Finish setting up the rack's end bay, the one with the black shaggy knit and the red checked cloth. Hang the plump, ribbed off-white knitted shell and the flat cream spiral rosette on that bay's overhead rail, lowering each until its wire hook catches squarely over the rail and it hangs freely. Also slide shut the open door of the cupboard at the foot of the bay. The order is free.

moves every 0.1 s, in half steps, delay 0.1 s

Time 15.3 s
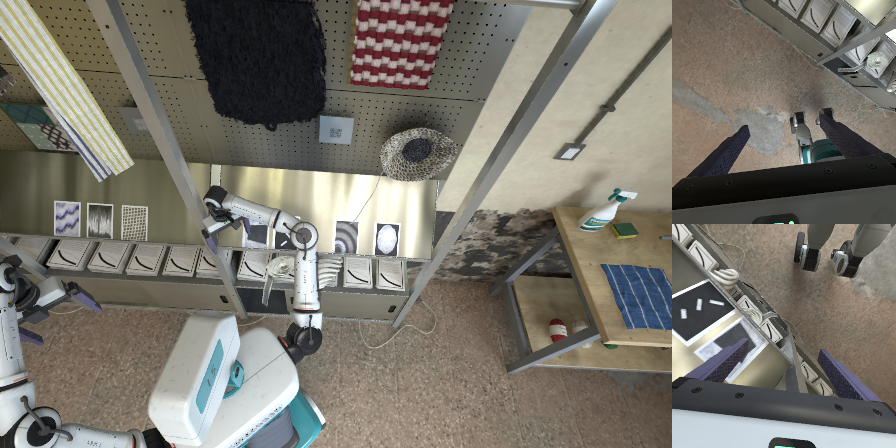C556 R425780418500600500422500438128e495725393 L347727322500600500578500562128e369695260

hold
R498502500
R494510497498500502500
R485522494495502507500
R474536489491504511500
R466550482488504514500
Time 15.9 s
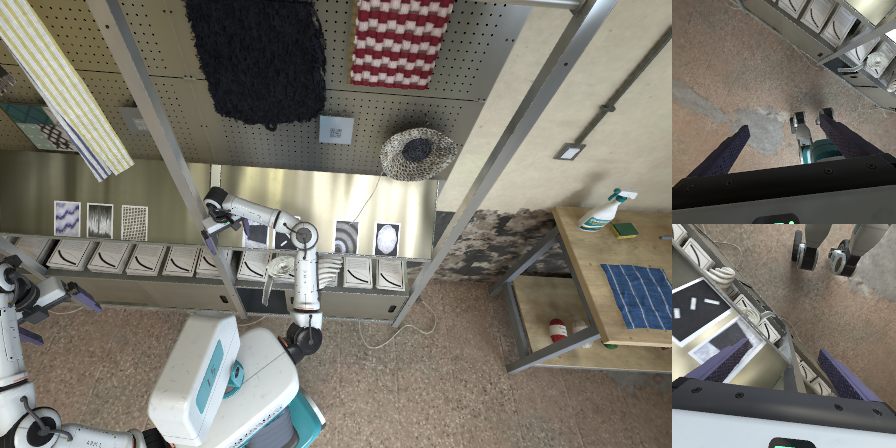C556 R422783417497600497421496439128e495728395 L347727322500600500578500562128e369695260

R457560477484506518500
R450568470481510523500
R445574460477514525500
R442576453471518526500
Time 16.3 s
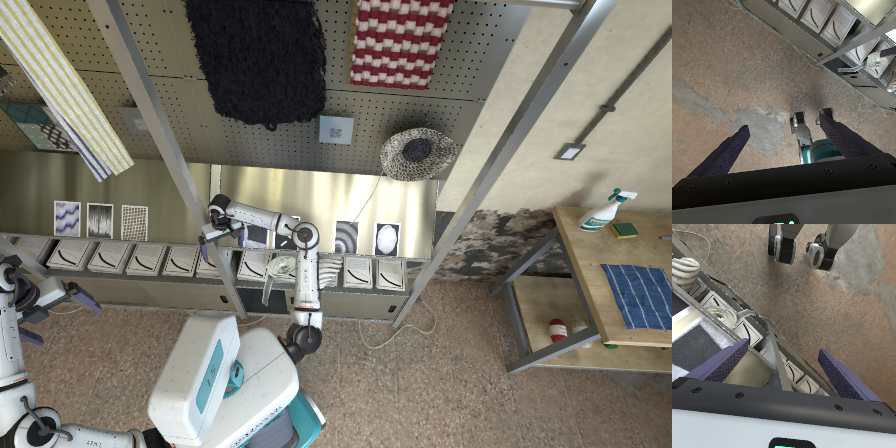C556 R412797411482597485419476446128e497738399 L347727322500600500578500562128e369695260

R439574447467522528500
R439570443463528531500
R443564443459534531500
R447556446457540529500
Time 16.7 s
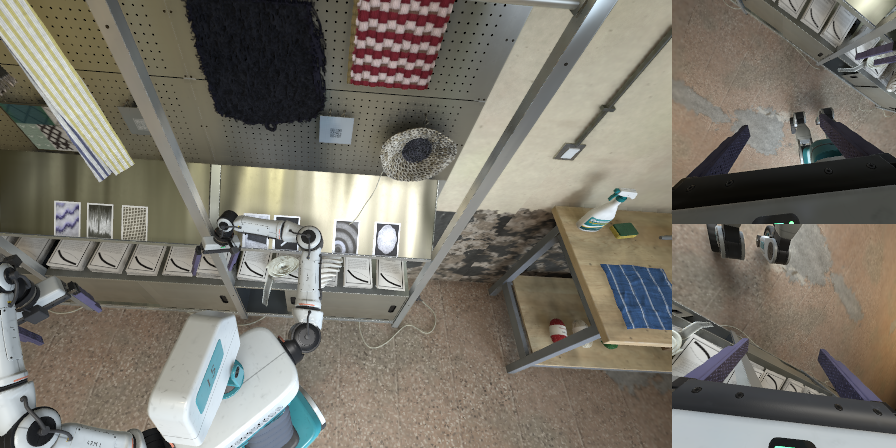C556 R399814399457584467420448471128e501752403 L347727322500600500578500562128e369695260

R452548451453544528500
R459542461451550526500
R469538476450554522500
R483534490448558518500e551572488
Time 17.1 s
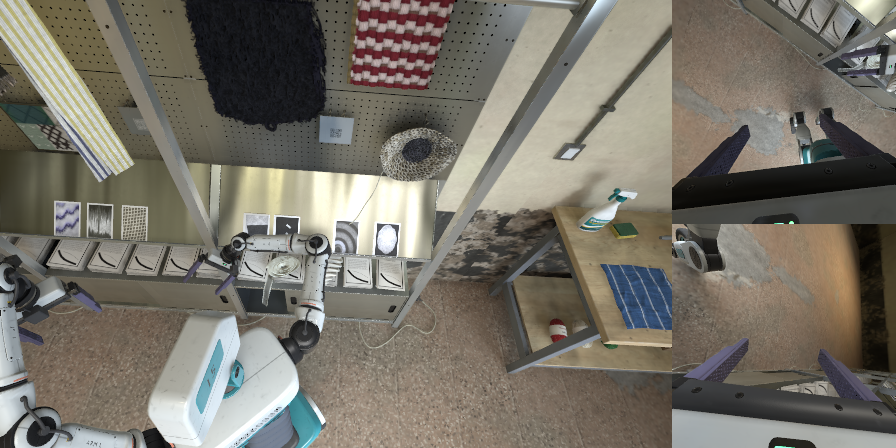C556 R389824389430560461430431521128e510768403 L347727322500600500578500562128e369695260

R496534502447560514500e556572481
R510536517451562512500
R523540527453564508500
R538546534454564504500
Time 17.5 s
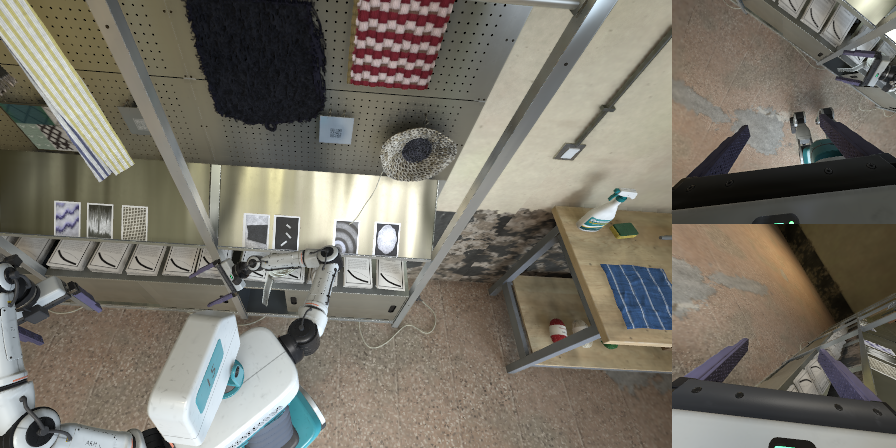C556 R389832391410540481460444573128e521780399 L347727322500600500578500562128e369695259

R553552540458564501500
R565554540462562499500
R575556537465558496500
R581554532471554495500
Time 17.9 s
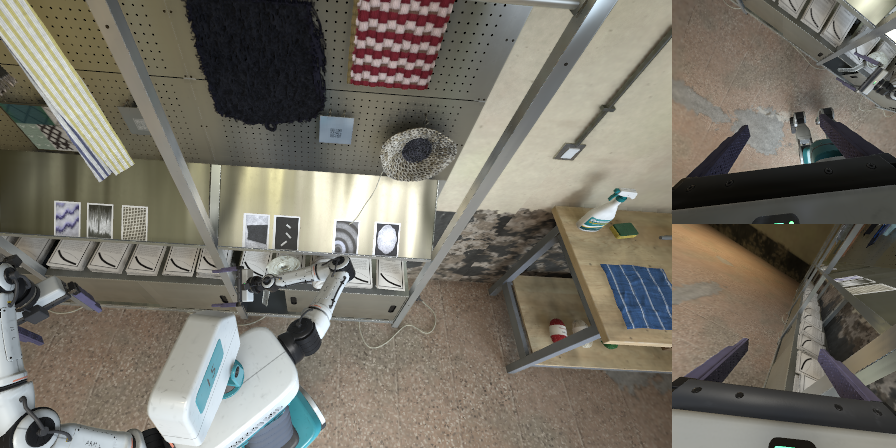C556 R402844399409538513502472596128e533786392 L347727322500600500578500562128e369695259

R584552528475550493500
R585548522477546493500
R581544516481540492500e532504478
R574536511485534492500
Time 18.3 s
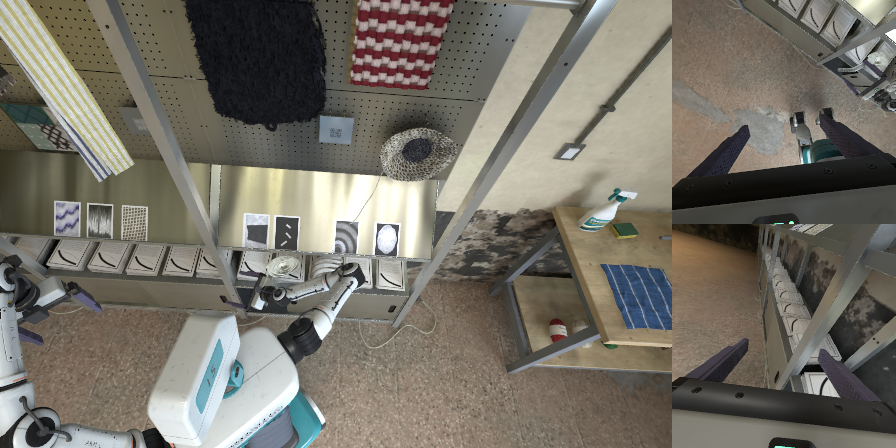C556 R421855405420548537537490592128e541787387 L347727322500600500578500562128e369695259

R563530506489530493500
R551522504493524495500
R539516503495516495500
R522508501496508497500
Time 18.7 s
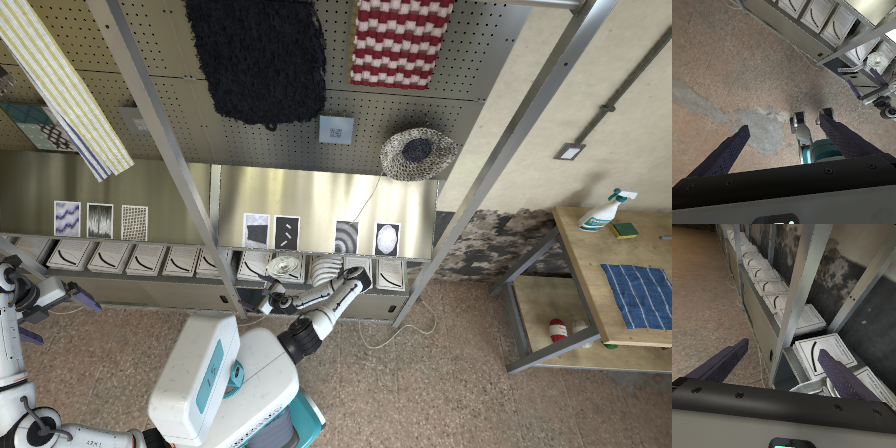C556 R434861406432554549555494583128e544786385 L347727322500600500578500562128e369695260

R510504501498504498500
R502502500
hold
hold
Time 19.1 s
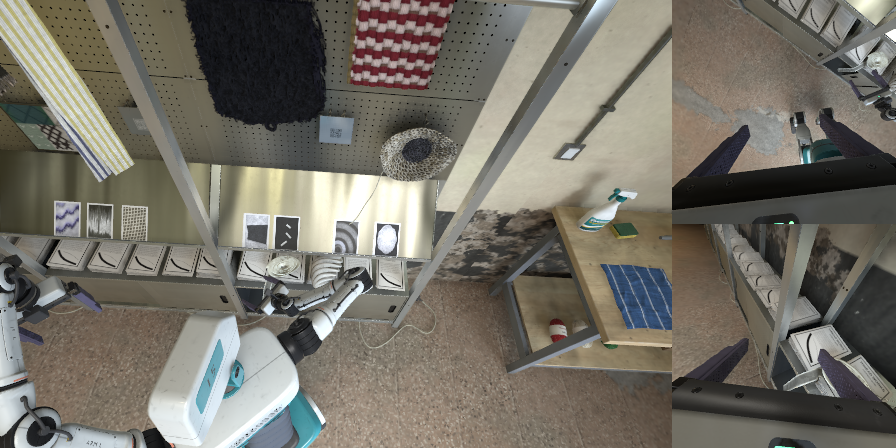C556 R436862406434556550558495582128e544786385 L347727322500600500578500562128e369695260

R501504510500506500500
R505508522500512502500
R508516535500520502500
R514520547500528502500
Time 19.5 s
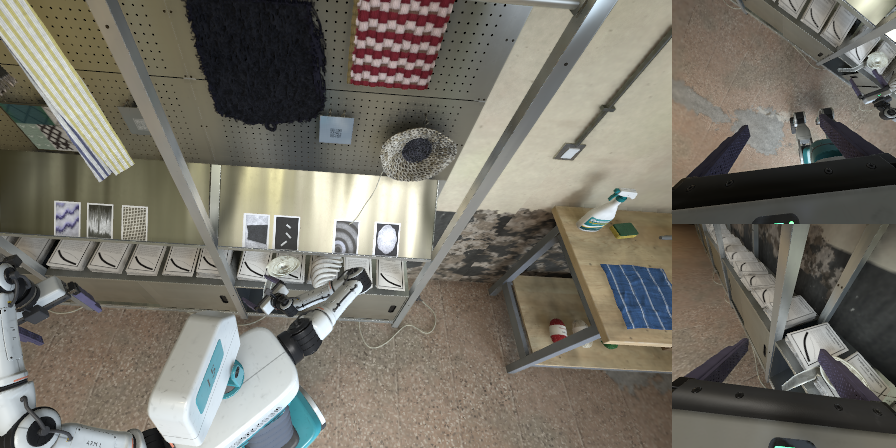C556 R437864411438555556565495576128e542789385 L347727322500600500578500562128e369695260

R516522550500532504500
R518520552500536504500
R520516550500538504500
R524516545500536504500
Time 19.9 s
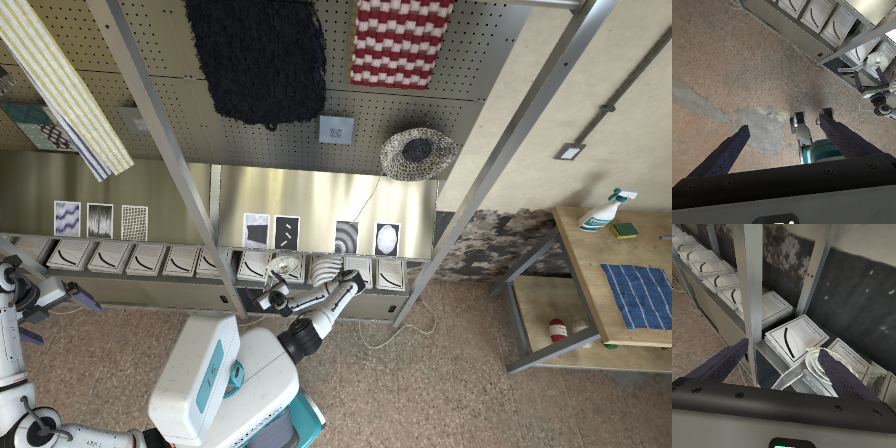C556 R441868422454554571583498556128e537796386 L347727322500600500578500562128e369695259

R526514545500536504500
R527514543500538504500
R525512541500536504500
R525510539500536504500
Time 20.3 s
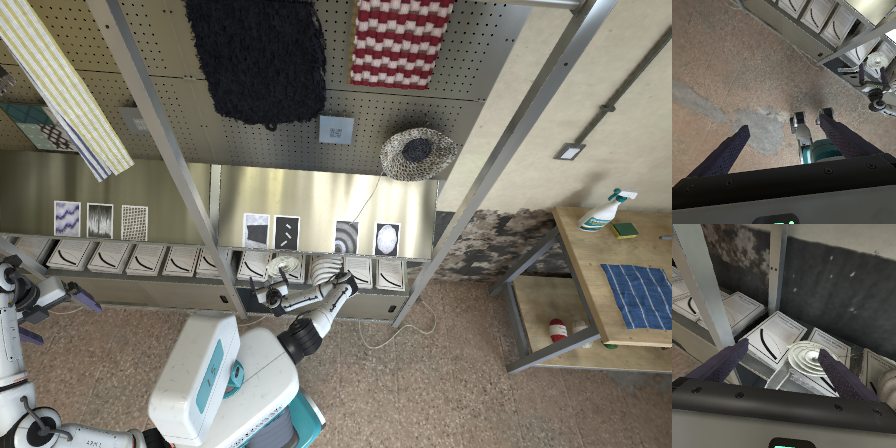C556 R447871432473552581595501531128e531802386 L347727322500600500578500562128e369695259

R525510539502536504500
R526512535502536502500
R526510533500536504500
R526508533502538504500
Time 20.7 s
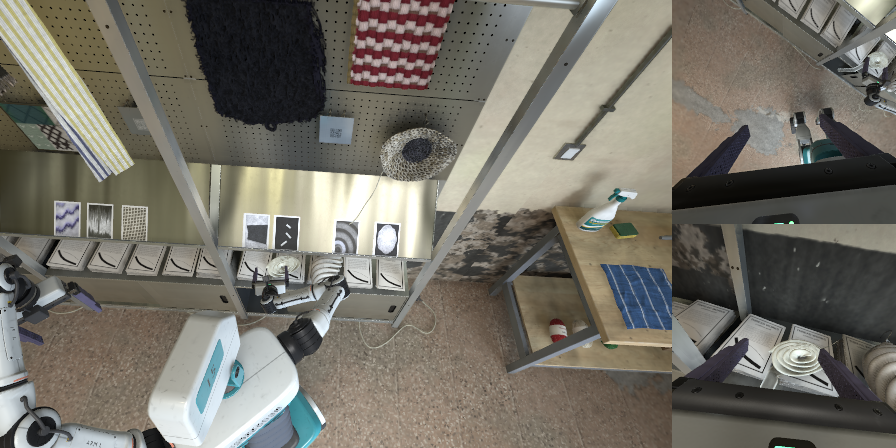C556 R453874440495551586600503503128e524808386 L347727322500600500578500562128e369695259

R526510533502538504500
R526510531500536504500
R526510529500536504500
R525510527501536506500
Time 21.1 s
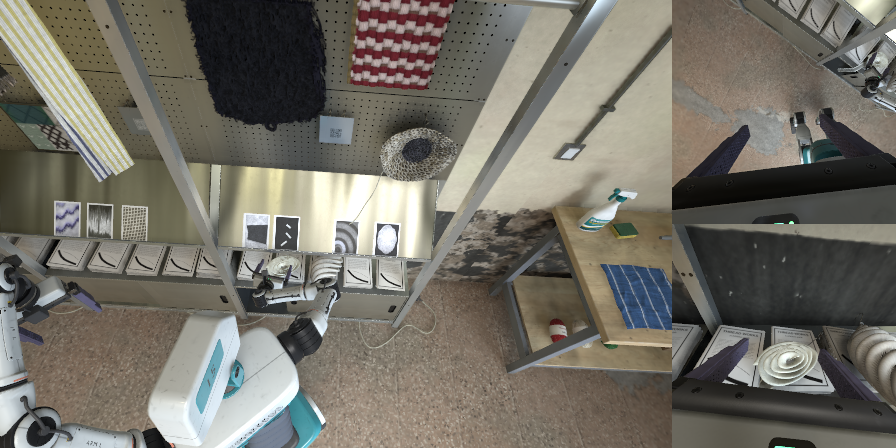C556 R459876447519550584597506475128e515813385 L347727322500600500578500562128e369695259

R523510525501536506500
R521510522499534506500
R514512516493534507500
R508512513489534509500
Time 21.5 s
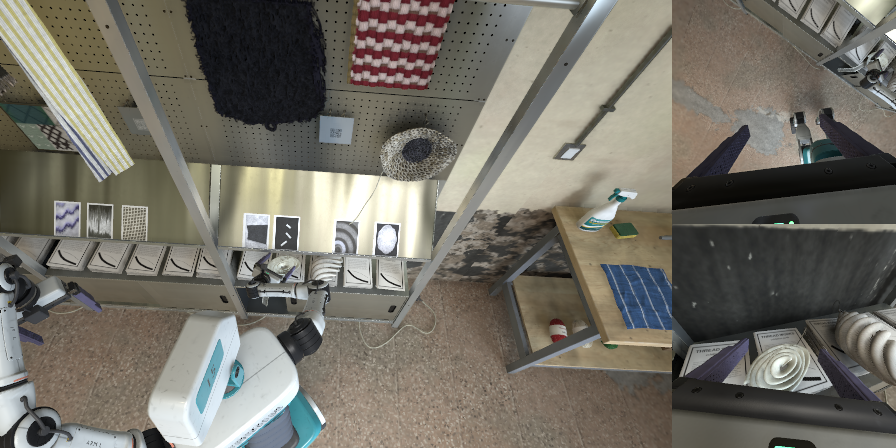C556 R463878452538553575586510449128e506816385 L347727322500600500578500562128e369695259

R498514504485530510500
R494516497481526512500
R487514492479522513500
R483512490481518510500
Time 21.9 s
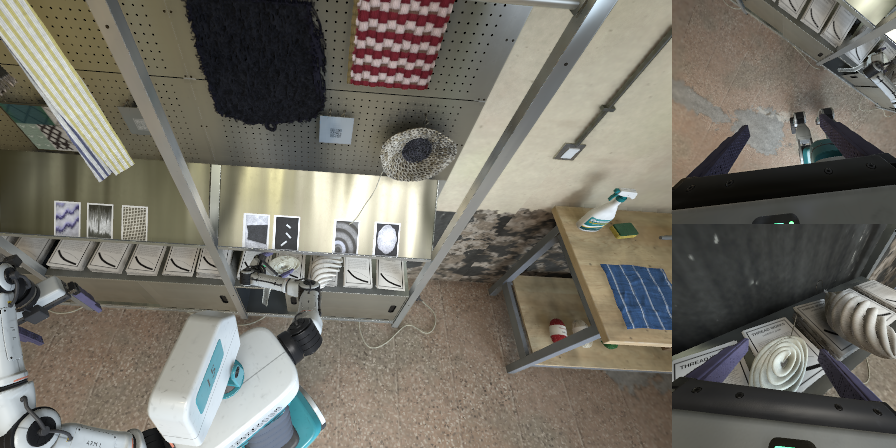C556 R462882452548566558572509431128e496816385 L347727322500600500578500562128e369695259

R485508492487512508500
R491506493491508507500
R496502497
hold
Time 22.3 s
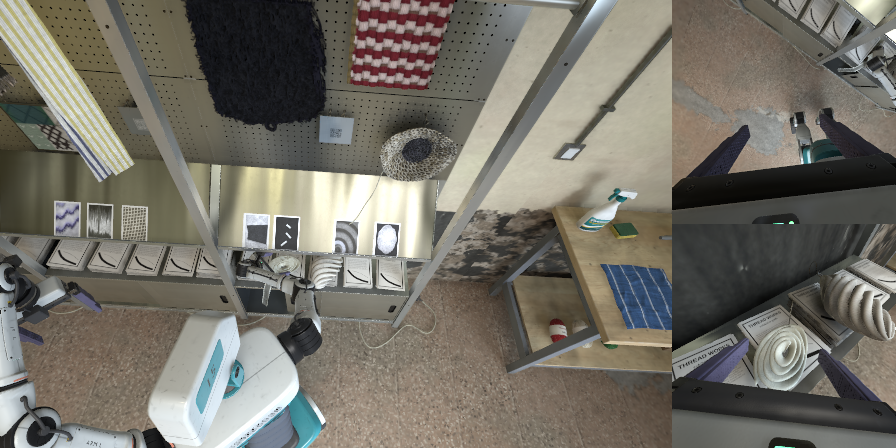C556 R460883450548572549566507426128e493816385 L347727322500600500578500562128e369695259

hold
R507510507
R514520516
R519528522
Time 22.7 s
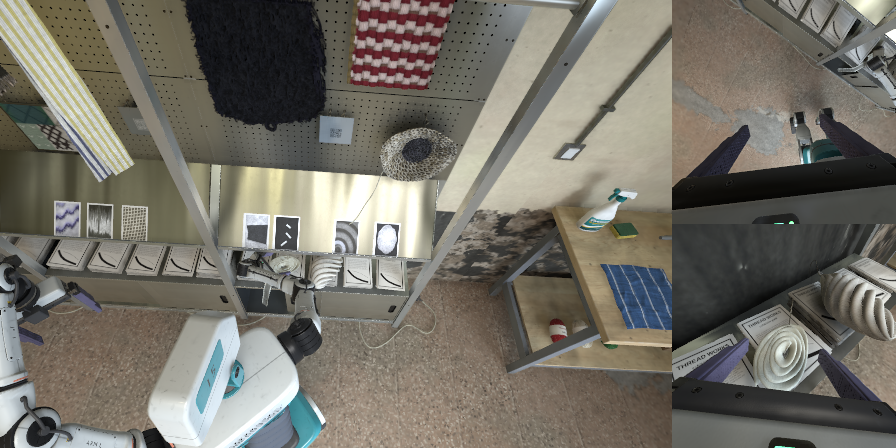C556 R461885452548572549567506426128e493816385 L347727322500600500578500562128e369695260

R521534522
R516534518
R509532511
R505526507
